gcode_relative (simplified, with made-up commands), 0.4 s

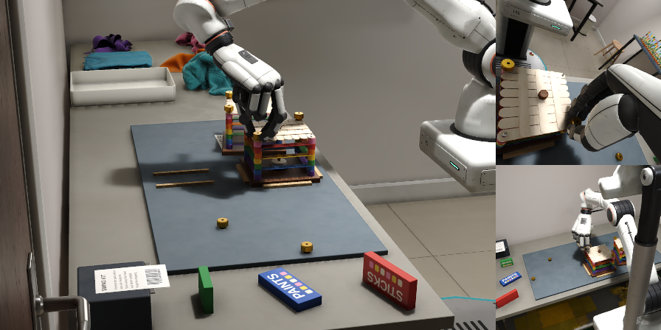R 620 30 139, 0 0 -100, -80 61 0, 11, tips 20 50 176, 33 78 177, 9 86 179, -14 61 79, -31 60 72. Base. Camera 981 1706 711, -18 -92 -36, -98 20 0

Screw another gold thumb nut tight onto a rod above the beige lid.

G91 G1 X0.6 Y1.3 Z-0.6 A-0.1 B0.1 C4.4 S14.2
M100 (thumb) -6.2 -15.8 4.5
M100 (index) 1.4 6.1 2.2
M100 (middle) 1.1 14.4 5.1
